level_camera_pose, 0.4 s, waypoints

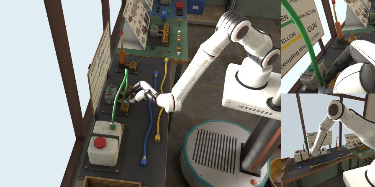R -31 1028 958, -78 63 5, 1 -7 100, 0, tips 23 51 176, 23 81 178, 9 64 89, -14 60 80, -31 59 72. Camera 1115, 3 72 70, 100 -4 0
R492757489422563505501493600000t500500500i500500500m500500500r500500500l500500500

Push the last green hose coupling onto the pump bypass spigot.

R493761489423564505501493600000t502531488i506471486m500499500l501500500
